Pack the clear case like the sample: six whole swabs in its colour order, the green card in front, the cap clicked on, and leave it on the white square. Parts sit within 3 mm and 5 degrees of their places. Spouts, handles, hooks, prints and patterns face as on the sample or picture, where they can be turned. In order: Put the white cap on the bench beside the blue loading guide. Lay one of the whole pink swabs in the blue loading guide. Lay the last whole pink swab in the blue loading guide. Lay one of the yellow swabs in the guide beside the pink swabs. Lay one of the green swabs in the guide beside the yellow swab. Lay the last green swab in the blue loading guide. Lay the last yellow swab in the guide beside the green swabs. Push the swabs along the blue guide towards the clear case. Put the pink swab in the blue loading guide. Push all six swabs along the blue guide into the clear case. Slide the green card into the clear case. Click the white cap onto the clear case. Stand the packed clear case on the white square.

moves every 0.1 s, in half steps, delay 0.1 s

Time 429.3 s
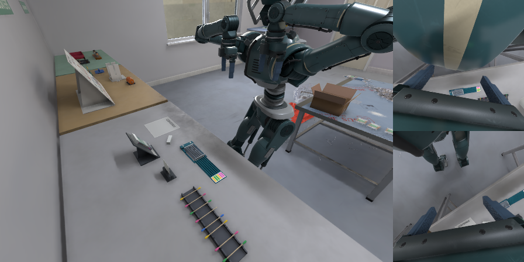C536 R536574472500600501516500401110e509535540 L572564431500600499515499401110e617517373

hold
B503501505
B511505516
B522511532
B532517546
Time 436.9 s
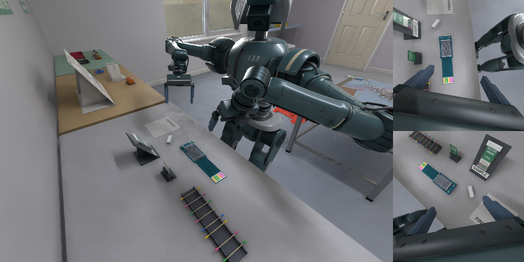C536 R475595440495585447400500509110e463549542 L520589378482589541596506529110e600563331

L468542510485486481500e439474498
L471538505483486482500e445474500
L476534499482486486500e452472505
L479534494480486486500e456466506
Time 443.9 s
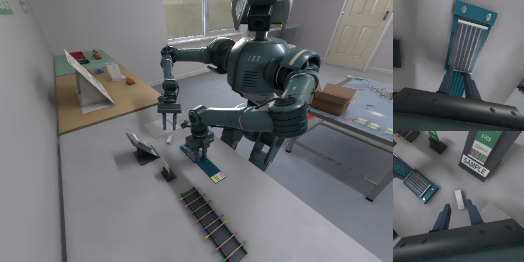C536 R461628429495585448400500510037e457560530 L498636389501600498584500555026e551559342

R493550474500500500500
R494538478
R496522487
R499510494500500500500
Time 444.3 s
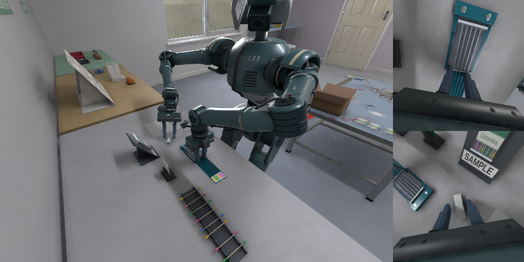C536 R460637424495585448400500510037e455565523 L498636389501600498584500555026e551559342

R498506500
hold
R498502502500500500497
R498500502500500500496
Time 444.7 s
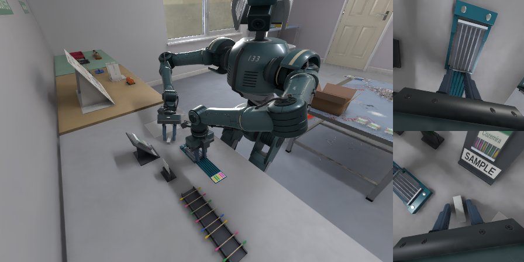C536 R460638423495585448400500510037e455566522 L498636389501600498584500555026e551559342

R498500502500500500497
hold
R500500500500500500497
hold
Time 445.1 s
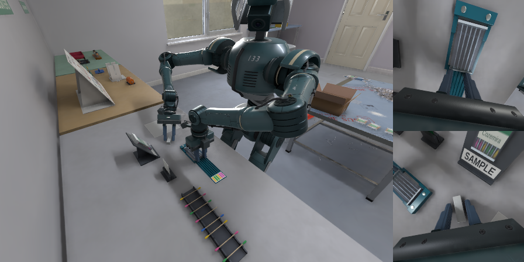C536 R460638423495585448400500510031e455566522 L498636389501600498584500555026e551559342

R498500502500500500497
hold
R498502502498500500497
hold
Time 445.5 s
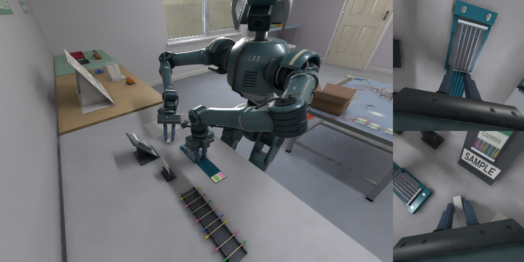C536 R460638423495586449400500510025e455566522 L498636389501600498584500555026e551559342

R500500502500500498497
hold
R498500502500500500497
hold
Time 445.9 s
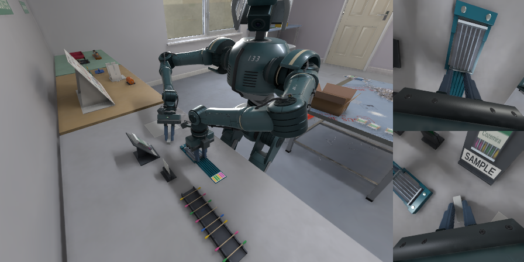C536 R460638423495585448400500510019e455566522 L498636389501600498584500555026e551559342

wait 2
R500500502
R499488504
R499470506e500480510
R502448509e501466516
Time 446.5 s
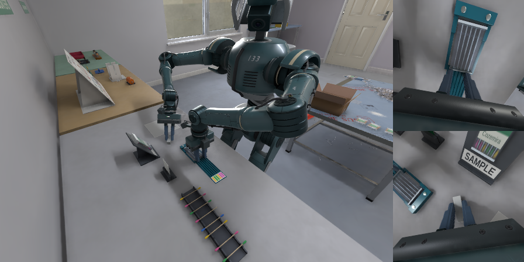C536 R460637423495585448400500510018e455566523 L498636389501600498584500555026e551559342

R510436510500498500500
R532448504500496500500
R554468496500494500500
R576488484500492500500
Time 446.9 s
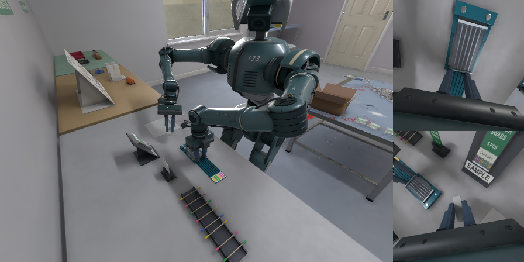C536 R464625425496585448400500508018e455560525 L498636389501600498584500555026e551559342

R594502477500492498500
R602506477500492498500e488512437
R602506477500490500500e489514429
R600504477498490500500e495520422
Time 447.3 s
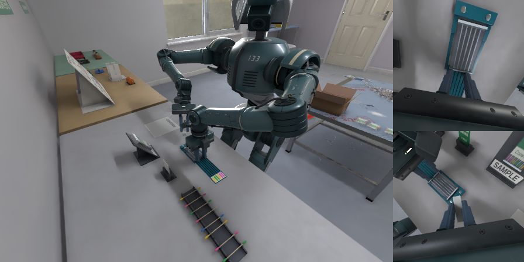C536 R484624420499586448400500502018e453561516 L498636389501600498584500555026e551559342

R598506476498490498500e497522420
R577520480500492498500
R552534484500494500500
R527548489
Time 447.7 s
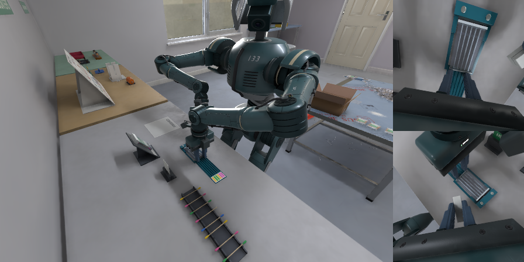C536 R504626415503586448400500495018e452566499 L498636389501600498584500555026e551559342

R509554496
R498542500
R498524502
R498512502
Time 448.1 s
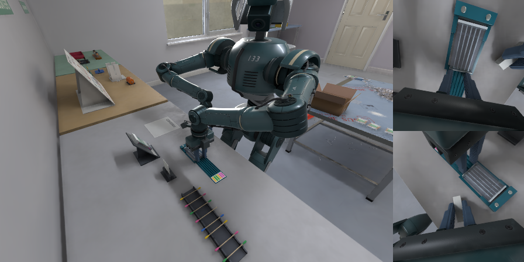C536 R508636413503585448400500494018e454575495 L498636389501600498584500555026e551559342

R498506502
hold
R498500502500500500512
hold
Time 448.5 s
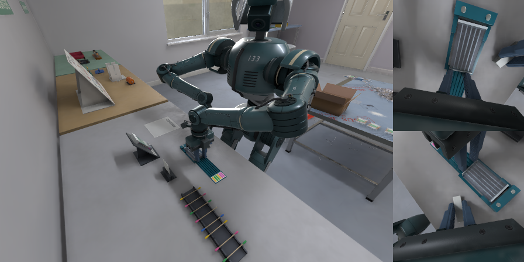C536 R508638413503585448400500494018e454576495 L498636389501600498584500555026e551559342

hold
hold
R498498502
R499486504
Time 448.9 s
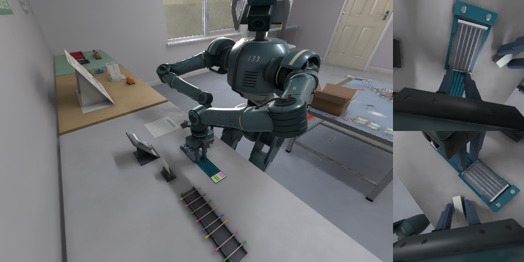C536 R508638413503585448400500494030e454576495 L498636389501600498584500555026e551559342

R498470508e493474503
R493448515502500500500e490456508
R485434524506496501540e490442519
R463436534515490505540e490424531
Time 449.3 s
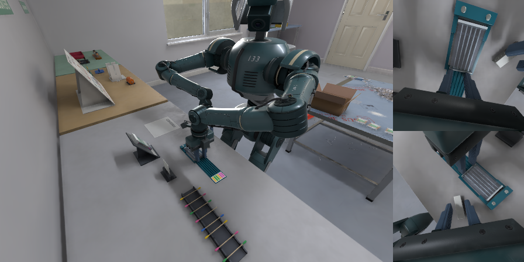C536 R507631415503586449400500494030e453570496 L498636389501600498584500555026e551559342

R438448545525484509536e494416542 Le498502500
R421460552533478510500
R410468554539476511500
R408470556540476512500
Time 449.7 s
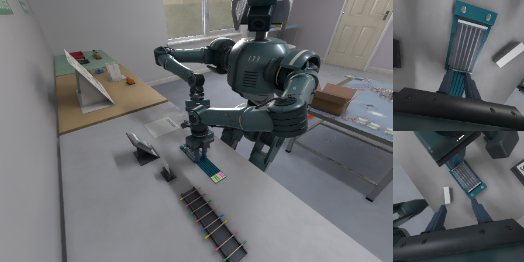C536 R495619424502593465402496482063e452554505 L498636389501600498584500555026e551559342

R405470557540474512500
R405470557540474512500
R404470557540474514500
R406472555538476513500e506468501
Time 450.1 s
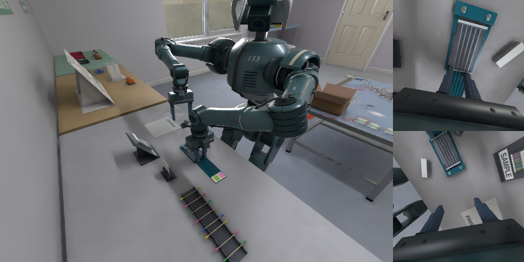C536 R475612436498600494408495462072e453545510 L498636389501600498584500555026e551558342

R413474552536478513500
R434480538529482510500
R454488526519488506500
R473494515511494504500
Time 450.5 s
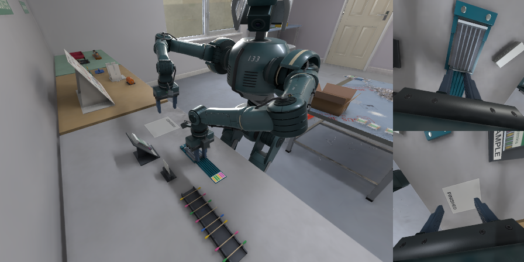C536 R458606446489598517416500446072e454540510 L498636389501600498584500555026e551558342

R484498509
R493500505502498502500
R495500503
hold
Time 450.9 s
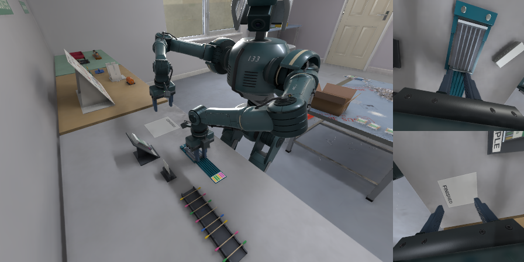C536 R454605448486596522418501443072e454539510 L498636389501600498584500555026e551558342

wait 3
R497502504
hold
R497502504
R497502504
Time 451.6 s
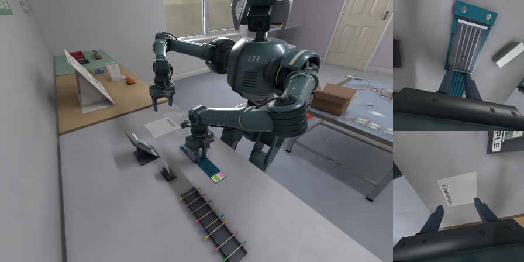C536 R454605448485596522418501443072e454539510 L498636389501600498584500555026e551558342

hold
hold
R508508489493500495497 L497502506
R519518475486500489496 L503498496504502503483
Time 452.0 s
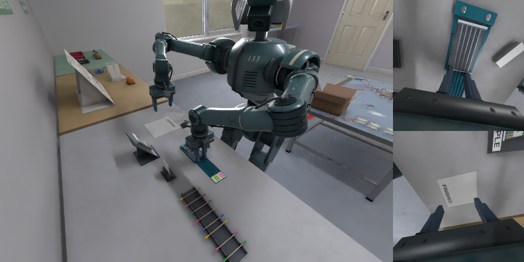C536 R453605448485596522418501443072e454539510 L498636389501600498584500555026e551558342

R535532454473500481500 L511486486
R554544433460500474500 L515474472502498500500
R564548421453500469500 L514470460500484500500
R565548417450500466500e495554507 L509474453500466500500
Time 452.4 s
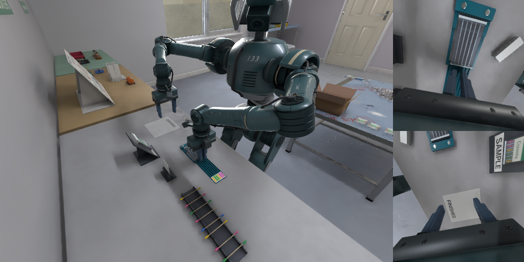C536 R461612439499600503418501443068e453545511 L500634386500600499584500555009e556557339

R563548414450500466500e496554509 L504482448500450500500
R565546417449500468500 L499490443500440500500
R562542420451502468500 L500494439500434498500e527492489
R557536427455502471500 L498492438500434500500e522490492
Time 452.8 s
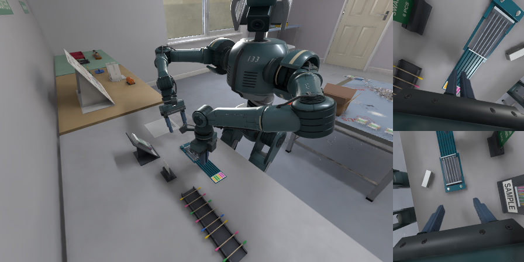C536 R476622420524591467418501443068e452558512 L501629375500600499559501580009e563555336

R543528445466500477500 L497494440500434500500
R527520464476500485500 L499494441500434498500
R514510480485500491500 L497492440500434500500
R508506489 L497494442500434500500
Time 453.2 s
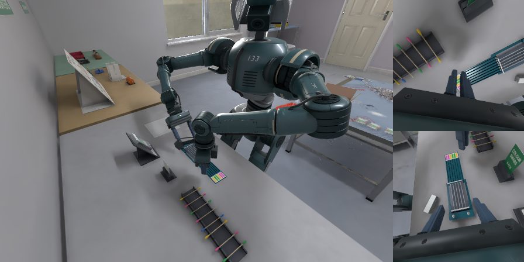C536 R486628408539574445418501443068e453570511 L501628361500600500512500599009e569554334

R503502494496500497500 L497494442500436500500
R502502498 L498494445498440500500
L498494457498452500500
L498494469500466500500
